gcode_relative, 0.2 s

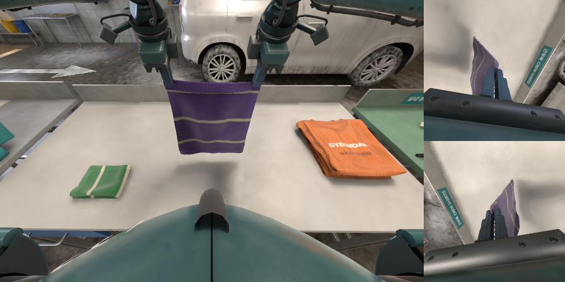R 506 -126 1199, 30 0 -95, -95 -1 -30, 4. L 508 119 1200, 29 0 -96, 96 1 29, 4. Base. Head 0 48. Camera 107 0 1392, 67 0 -74, 0 -100 0

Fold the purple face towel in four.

T1 G91 G1 X18.4 Y0.1 Z-6.0 A0.0 B-0.5 C0.2 S0.0
T2 G91 G1 X18.4 Y0.0 Z-6.1 A-0.1 B-0.5 C0.2 S0.0
